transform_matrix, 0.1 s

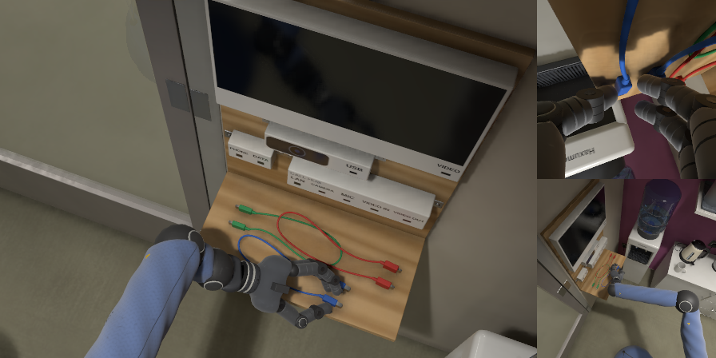R 959 176 25, 83 -12 -54, 36 86 36, 19, tips 0 -21 176, 15 20 178, -15 20 178. Base. Camera 804 -199 1398, 4 43 -90, 100 -8 1
matrix: -0.425 0.357 0.832 0.959 0.494 0.862 -0.117 0.176 -0.758 0.361 -0.543 0.025; gripper: 0.019; thumb: 0.000 -0.021 0.176; index: 0.015 0.020 0.178; middle: -0.015 0.020 0.178
base: 0.000 0.000 0.000

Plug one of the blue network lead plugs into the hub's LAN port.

matrix: -0.426 0.356 0.832 0.959 0.494 0.862 -0.116 0.176 -0.758 0.361 -0.543 0.022; gripper: 0.015; thumb: 0.000 -0.018 0.175; index: 0.015 0.017 0.177; middle: -0.015 0.017 0.177
